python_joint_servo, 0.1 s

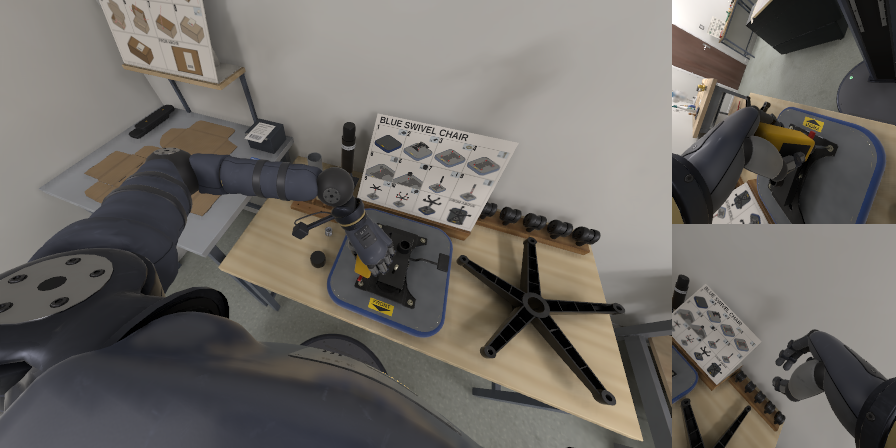R joints 65 86 -35 110 94 -62 6, 509 -385 533, 32 11 -94, 88 32 34, 17, tips 15 31 124, 23 62 125, 6 63 125, -10 40 66, -21 39 60. L joints 64 42 -84 121 87 -58 -56, 356 33 215, 22 -10 -97, 56 83 4, 32, tips 30 -24 123, 19 -75 126, 4 -68 125, -12 -61 120, -28 -67 109. Torso joints 728. Base. Head 21 57. Camera 115 25 727, 51 20 -84, 36 -93 0
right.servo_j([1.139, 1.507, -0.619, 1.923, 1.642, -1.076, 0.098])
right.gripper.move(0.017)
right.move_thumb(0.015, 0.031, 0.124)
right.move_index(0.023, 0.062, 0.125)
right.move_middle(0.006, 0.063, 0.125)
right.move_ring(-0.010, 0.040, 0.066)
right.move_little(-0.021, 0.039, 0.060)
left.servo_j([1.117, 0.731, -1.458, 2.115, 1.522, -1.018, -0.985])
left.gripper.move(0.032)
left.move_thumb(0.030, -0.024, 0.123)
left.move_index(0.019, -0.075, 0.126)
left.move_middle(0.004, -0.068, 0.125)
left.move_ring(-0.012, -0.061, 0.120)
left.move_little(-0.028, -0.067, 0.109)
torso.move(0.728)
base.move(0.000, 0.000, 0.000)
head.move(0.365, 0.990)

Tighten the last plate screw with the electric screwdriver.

right.servo_j([1.141, 1.502, -0.619, 1.920, 1.639, -1.080, 0.098])
left.servo_j([1.109, 0.730, -1.465, 2.108, 1.515, -1.014, -0.993])
left.gripper.move(0.017)
left.move_thumb(0.025, -0.065, 0.105)
left.move_index(0.020, -0.045, 0.116)
left.move_middle(0.004, -0.055, 0.120)
head.move(0.362, 0.989)
